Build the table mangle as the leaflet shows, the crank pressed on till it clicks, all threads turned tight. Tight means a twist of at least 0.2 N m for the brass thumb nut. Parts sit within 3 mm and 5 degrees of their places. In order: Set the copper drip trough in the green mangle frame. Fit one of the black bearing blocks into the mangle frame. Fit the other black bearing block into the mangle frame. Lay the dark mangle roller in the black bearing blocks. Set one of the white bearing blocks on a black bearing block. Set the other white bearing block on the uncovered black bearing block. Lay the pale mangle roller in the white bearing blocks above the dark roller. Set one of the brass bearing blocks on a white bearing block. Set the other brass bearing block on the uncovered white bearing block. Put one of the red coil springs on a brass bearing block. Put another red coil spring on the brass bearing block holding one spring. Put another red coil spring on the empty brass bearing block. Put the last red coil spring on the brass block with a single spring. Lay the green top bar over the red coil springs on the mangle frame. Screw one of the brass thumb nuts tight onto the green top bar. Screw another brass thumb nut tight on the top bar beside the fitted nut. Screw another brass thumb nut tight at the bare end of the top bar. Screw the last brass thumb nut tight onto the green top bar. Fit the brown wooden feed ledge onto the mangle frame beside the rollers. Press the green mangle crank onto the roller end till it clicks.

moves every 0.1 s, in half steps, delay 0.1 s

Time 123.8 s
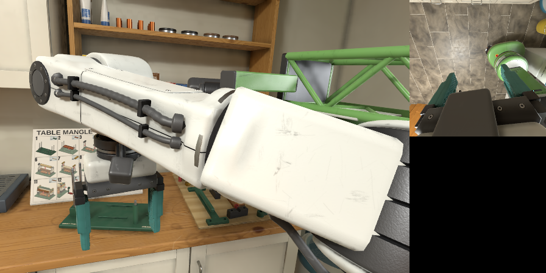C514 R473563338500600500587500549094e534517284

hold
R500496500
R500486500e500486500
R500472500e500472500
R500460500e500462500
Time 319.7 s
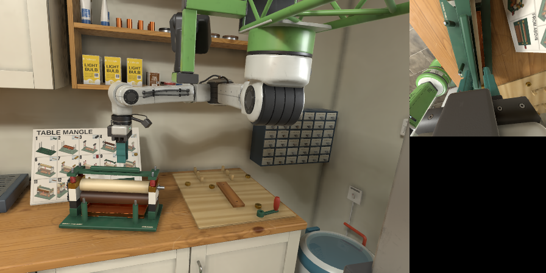C514 R435577466499600500486500599026e519512488

R553524563500466500500
R556534567499464498500
R556536568500462500500
R557540570500462500500e564514505
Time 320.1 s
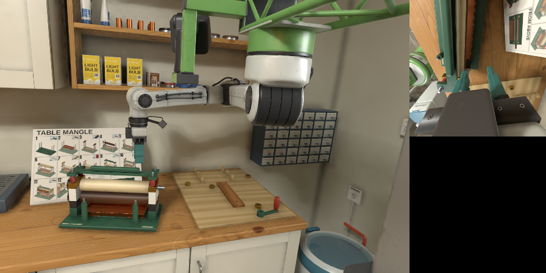C514 R447583480500600500461500592042e532516491

R559544570500462500500e559514503
R558546568502464499500e552516501
R556548568502464499500e552516499
R556550568500462500500
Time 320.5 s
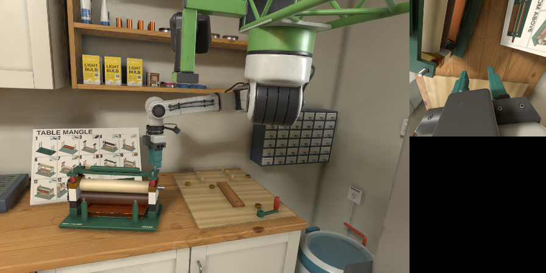C514 R459593495500600500438500578042e544519491

R559552570500462500500
R556550568500462500500
R556546568502462499500
R556542568502462499500e530510495
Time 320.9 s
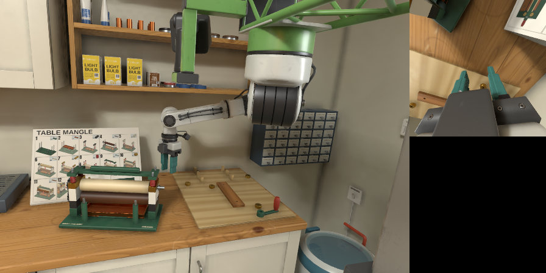C514 R471604510500600500418500558042e552524490

R556536568500462500500e525508494
R556534568500464500500e520506496
R553536563500466500500
R546532555502470499500
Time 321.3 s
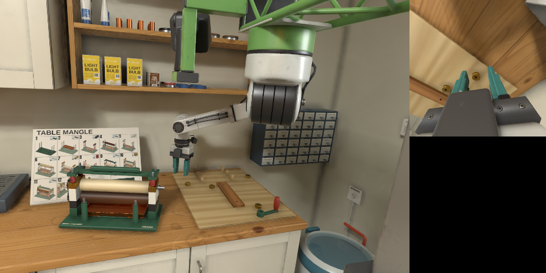C514 R483612525500600499406500534042e557526489

R536524543502476501500
R520514523500486500500
R507506508500496500500
hold
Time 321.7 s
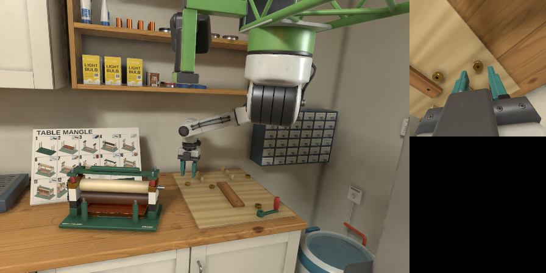C514 R488616531500600500403500523042e557528488

hold
hold
R499500498
R499504498
R500512500
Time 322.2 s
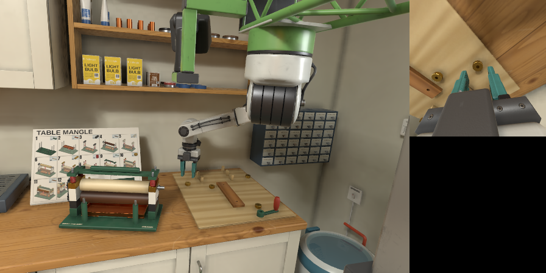C514 R488616530500600500403500523042e558528488

R500518500
R499524498
R499528498
R500528500
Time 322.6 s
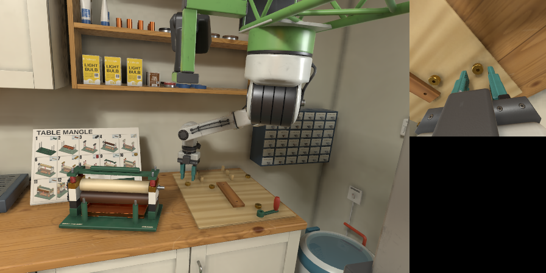C514 R488621530500600500403500523042e556531488

R500528500
R499524498e495508497
R500518500
R502508501
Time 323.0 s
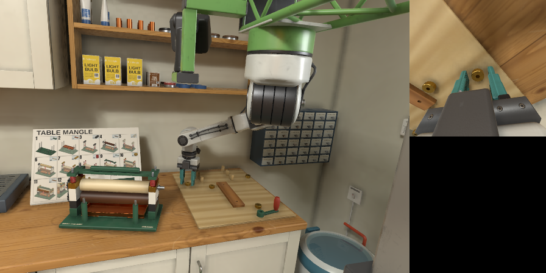C514 R488626530500600500403500523042e555534487

hold
R499500498
R499500498500500500473
hold
hold
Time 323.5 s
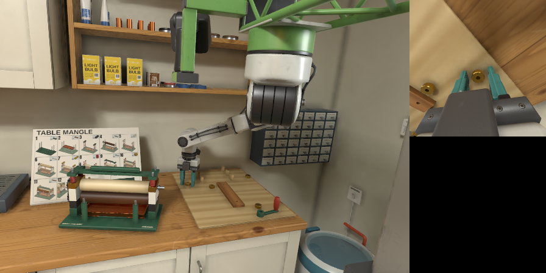C514 R488627530500600500403500523042e555534487

hold
hold
hold
hold
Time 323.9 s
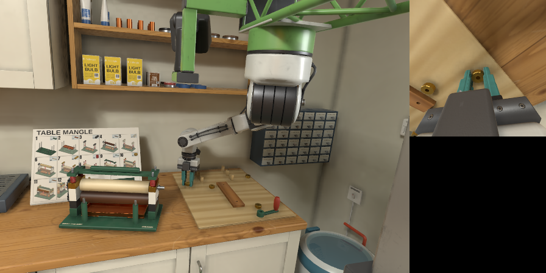C514 R488627530500600500403500523025e555534487

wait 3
R500488500
R498476499
R489462491500496500500
R476452482500492500500
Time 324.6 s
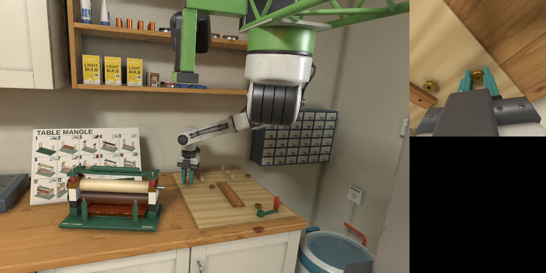C514 R487622530500600500403500522025e556532488

R457448469500486500500
R441448457500482500500e474468510
R428454449500478500500e461470510
R418460444500474500500e449474509
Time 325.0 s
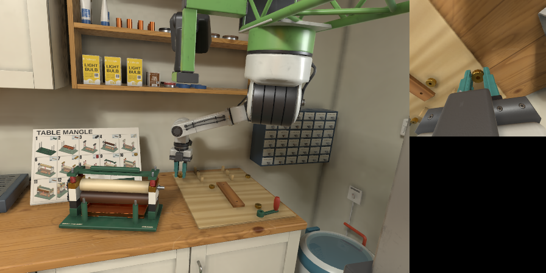C514 R475612521500600500401500510025e551525490

R415468440499472498500
R415472440500474500500
R414476438500474500500
R414480438500472500500e428494497
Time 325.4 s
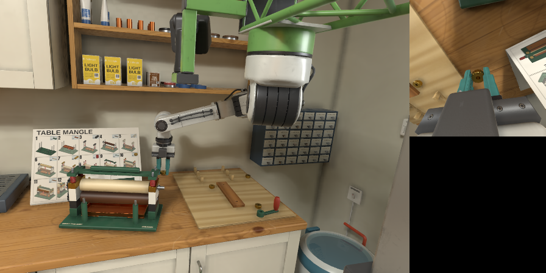C514 R457606509500600500400500490025e538523490

R412484439500472500500e425490494
R414484438500474500500e422492490
R416486438498474501500e427496487
R417482440500474500500e426494483
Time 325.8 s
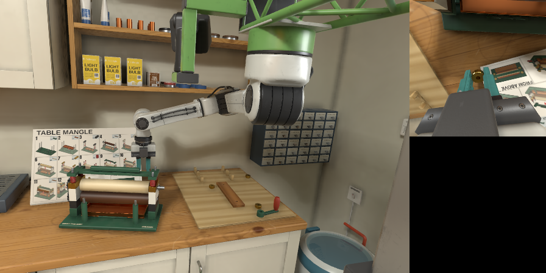C514 R441603497500600500404501473025e526522489

R419474445501474502500e425488481
R423462446501474502500
R428448449500478500500
R430438448500478500500
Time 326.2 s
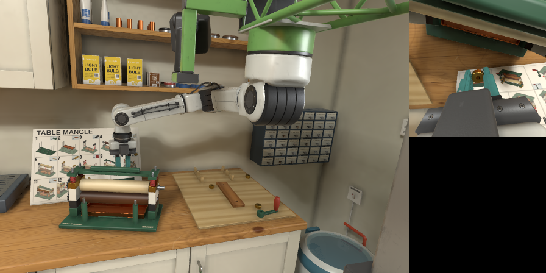C514 R422595484500600500412500453025e506518484

R430434448500478500500
R430436450500478500500
R430442450500478500500e430466463
R431450452500478500500e433470458
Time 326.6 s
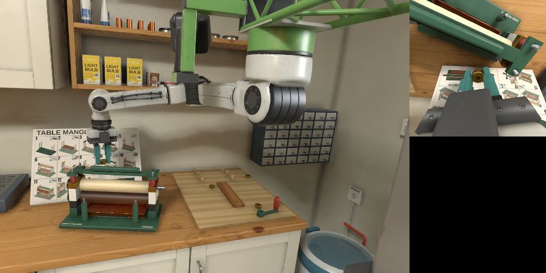C514 R407582473500600500421500439025e492512477

R439458458500482500500e442482459
R452468467500480500500e456486465
R473482481500454500500e473494479
R491494492500434500500e489500493
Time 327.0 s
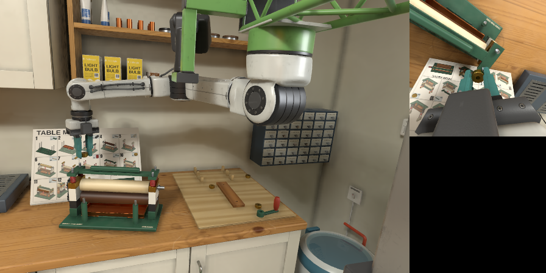C514 R397575466501600500436501423025e482509470

R500500500501452502500
R502500499501480502500
hold
hold
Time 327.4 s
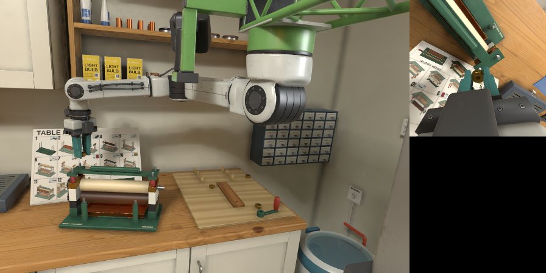C514 R397575466500600501454500411025e483509470

hold
R490510503499486498500
R481520506498470499500
R484524503498464501500
R492520502500464500500
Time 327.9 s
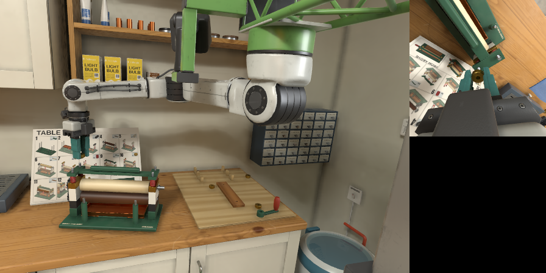C514 R394578467501600499467500406025e480512468

R498520499500464500500
R498520501500464500500e497506497
R501518502501464502500
R502516499500466500500
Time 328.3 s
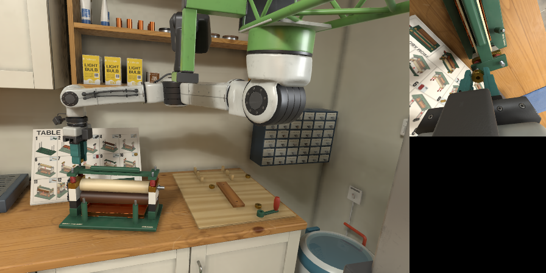C514 R394583467501600500493500400025e479514467

R502510499500480500500
R500504500
R500502500500498500500
hold
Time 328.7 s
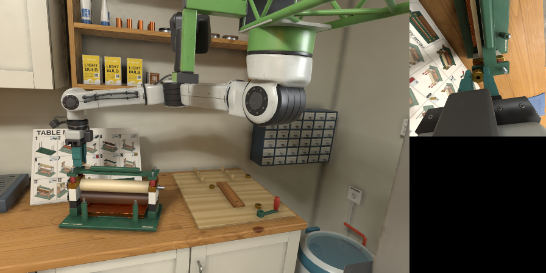C514 R394584467500600500506500400024e479515467

hold
R500502500500544500504
R500502500500588500500e500500500
R500502500500608500500
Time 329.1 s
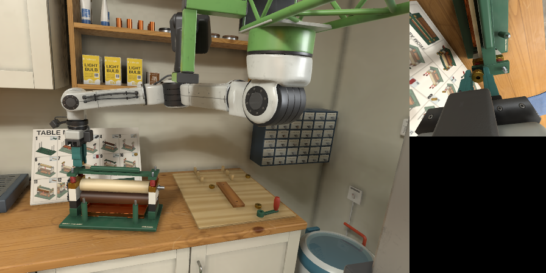C514 R394584467500600500486500401024e479515467

R500502500500608500500e500500500
R500502500500608500500
R500502500500608500500e496494499
R500502500500608500500
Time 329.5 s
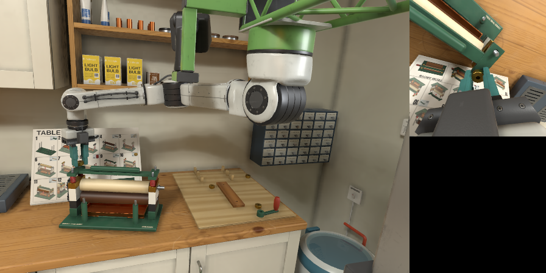C514 R394584467500600499420500440024e479515467

R500502500502608499500
R500502500500608500500e500500500
R500502500500608500500
R502502501499608498500e498498499
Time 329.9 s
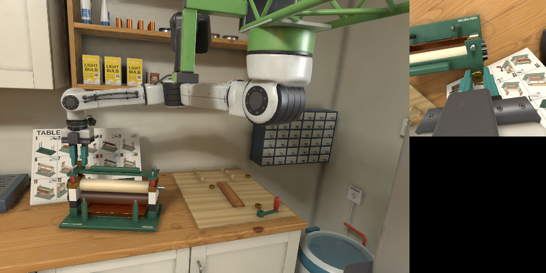C514 R394584467500600500401500514024e479515467

R502502501500606500500
R502502499502606499500e500498500
R502502499499606498500
R502502499499608498500e499500498
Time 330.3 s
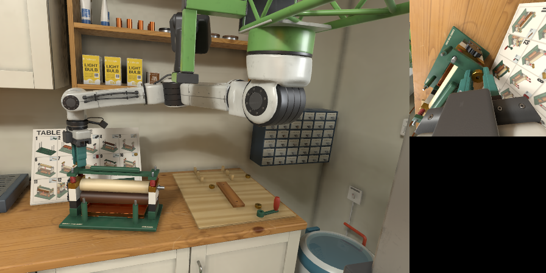C514 R394584467500600500440500580024e479514467

R502502499500608500500
R502502499500606500500e502496501
R502502499499606498500
R502502499499608498500e497494497
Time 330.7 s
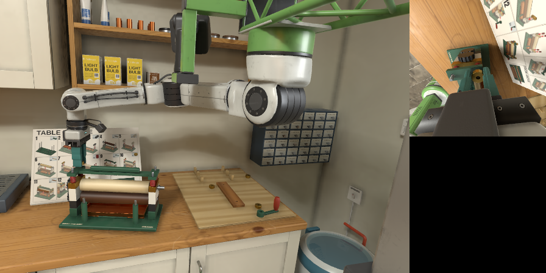C514 R394584467500600500513500599024e479514467

R502500499500608500500
R502500499500606500500
R502500499500606500500e502500501
R502500499500606500500
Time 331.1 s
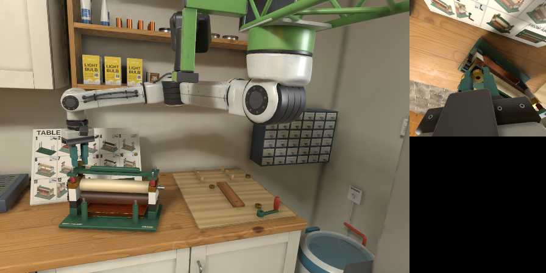C514 R394584467500600500579500561024e479514467

R502500499500606500500e500494500
R501500498500606500500
R501500498500608500500e496498499
R501500498500608500500
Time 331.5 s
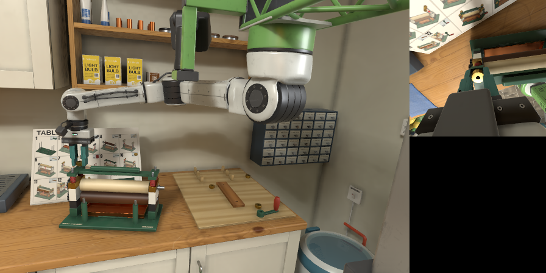C514 R394584467500600500599500487024e479513467

R501500498500604500510e496496499
R502500499500590500507
R502500499500566500500
R502500499500514500500
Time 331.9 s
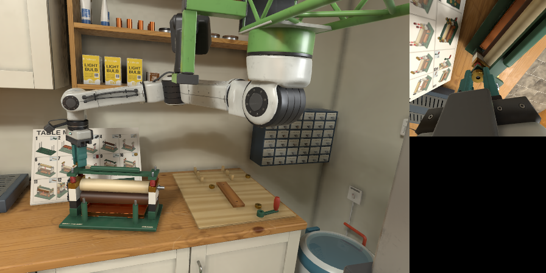C514 R394584467500600500568500426028e479513467

R500498500500460500500e498496499
R500498500500418500500
R500500500500396500500
R500502500500388500500e500506500
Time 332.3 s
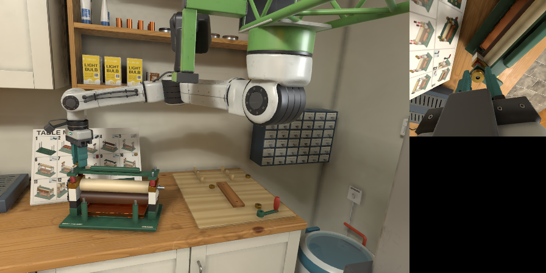C514 R394584467500600500589500454031e479513467

R500498500500386500500
R500498500500386500500e500498500
R500500500500386500500
R500498500500386500500e500500500
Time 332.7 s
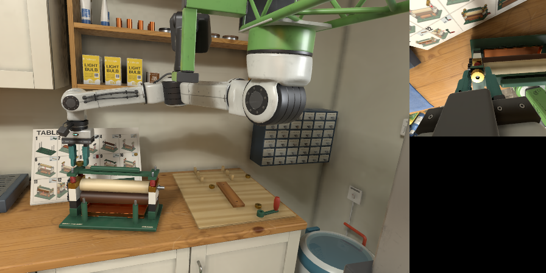C514 R394585467500600500594500535031e479514467

R500498500500386500500
R500500500500386500500e498498499
R500500500499386498500
R499498498500386500500
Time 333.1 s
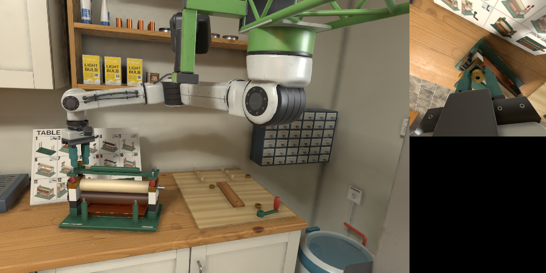C514 R394585467500600500537500593031e479514467

R501500498500386500500e498504501
R502498499500386500500
R500498500500386500500e500500500
R500500500500386500500
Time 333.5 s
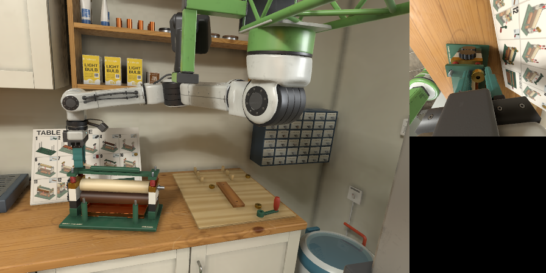C514 R394584467500600500456500590031e479515467

R500500500500386500500e498498499
R502498499500386500500
R500500500500386500500
R500502500500386500500e500504500
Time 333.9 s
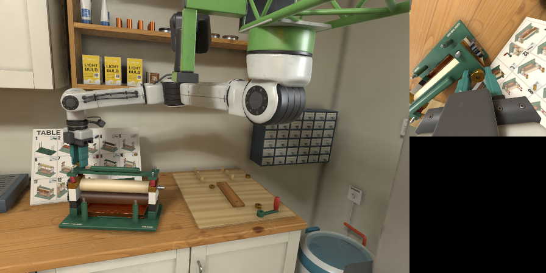C514 R394584467500600500404500527031e479515467

R500500500500386500500
R502498499500386500500e498496501
R502500499498386501500
R500498500498386501500e500498500
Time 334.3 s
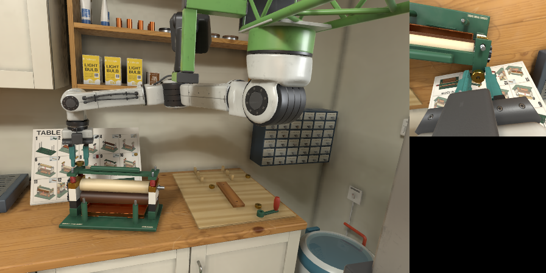C514 R394585467500600500415500447031e479515467

R500500500500386500486
R499498498500386500500
R499500498500394500500e498500499
R500498500500434500500
